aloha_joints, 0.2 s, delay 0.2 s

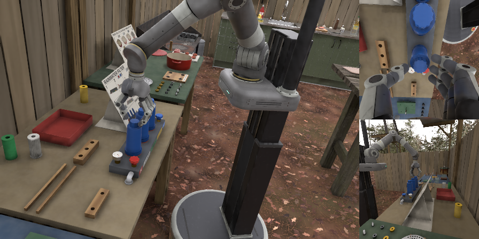R joints -50 45 -49 112 34 54 159, 555 97 221, 0 0 -100, -94 34 0, 52, tips 0 -38 175, 30 37 178, 0 37 178, -30 37 178. Torso joints 933. Base. Camera 595 1159 813, -19 -86 -48, -98 15 12
[-0.873, 0.793, -0.854, 1.946, 0.588, 0.939, 2.783, 0.34, 0.000, -0.038, 0.175, 0.030, 0.037, 0.178, 0.000, 0.037, 0.178, -0.030, 0.037, 0.178, 0.933, 0.000, 0.000, 0.000]

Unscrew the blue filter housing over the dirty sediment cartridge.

[-0.857, 0.816, -0.829, 1.951, 0.630, 0.905, 2.770, 0.37, 0.000, -0.041, 0.175, 0.030, 0.038, 0.178, 0.000, 0.038, 0.178, -0.030, 0.038, 0.178, 0.933, 0.000, 0.000, 0.000]
